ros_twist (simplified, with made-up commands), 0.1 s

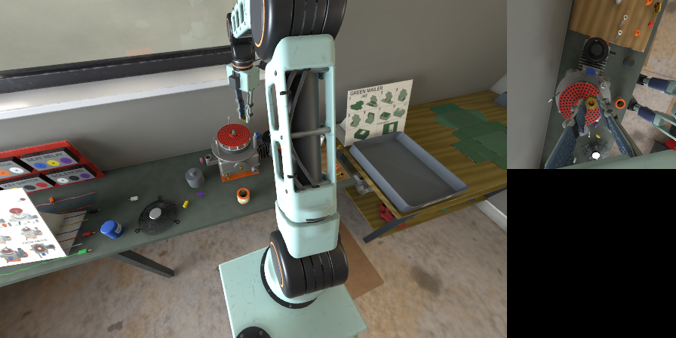R 570 -56 1101, -1 -1 -100, -88 -48 1, 25. Base. Camera -10 111 1539, 57 -20 -79, -33 -94 0

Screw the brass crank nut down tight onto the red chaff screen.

twist: {linear: {x: 0.050, y: 0.137, z: -0.050}, angular: {x: -0.02, y: -0.04, z: 0.46}}
gripper: {position: 0.000}
cmd_vel: {linear: {x: 0.000, y: 0.000}, angular: {z: 0.00}}
